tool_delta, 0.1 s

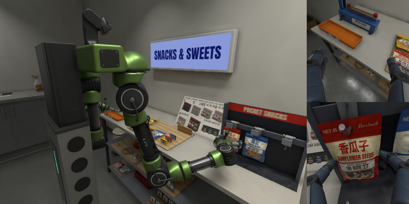R 470 470 827, 74 15 65, 65 5 -75, 93, tips 0 -57 146, 12 51 146, -12 54 146. L -385 430 1279, 24 57 78, 96 0 -29, 126, tips 0 75 145, 12 -74 147, -12 -74 147. Base. Camera 591, 0 26 96, 100 1 0

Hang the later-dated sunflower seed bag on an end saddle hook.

R498499502500501500485t500503500i500496500m500499500 L500500500 B500500500
